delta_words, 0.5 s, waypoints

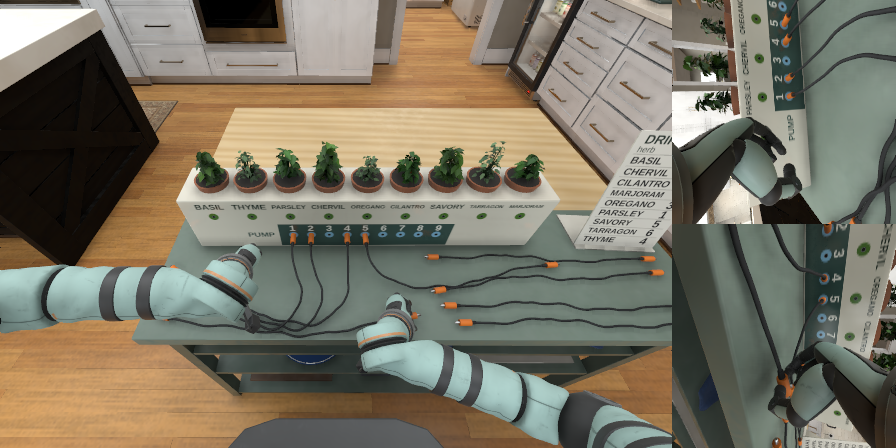R 165 616 262, 64 77 8, -12 0 99, 2, tips 14 29 90, 15 50 91, 5 36 55. L -204 514 328, -57 77 29, -45 0 -89, 8, tips 14 -25 90, 15 -54 91, 5 -37 62. Base. Head 0 45. Camera 1411, 0 76 65, 100 0 0

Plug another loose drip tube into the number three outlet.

R left 16 up 32 away 19 tipnear 2 ccw 20 tipleft 2 close 2t502511494i503488493m500501498 L right 0t500500500i500501500m500500500 B500500500
